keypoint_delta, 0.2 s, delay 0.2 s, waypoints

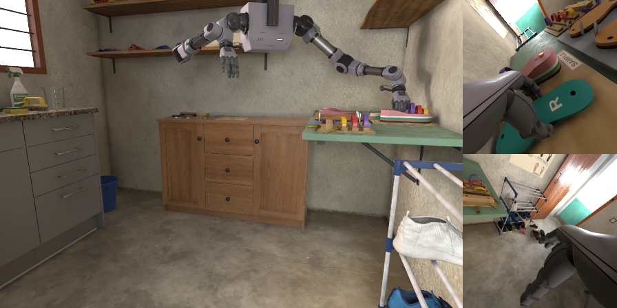R 5 -54 1511, 0 100 0, 22 0 -97, 96, tips 15 -12 123, 26 105 124, 5 106 125, -16 106 122, -40 102 103. L 889 158 1652, 0 100 -1, 24 1 97, 57, tips 15 -10 124, 24 -81 126, 5 -83 126, -11 -40 66, -27 -38 59. Base. Camera 1049, 0 22 98, 100 0 0

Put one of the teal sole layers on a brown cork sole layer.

L500500500496500484504500515t501489499i500504500m500506500r500500499l500500498 B500500500
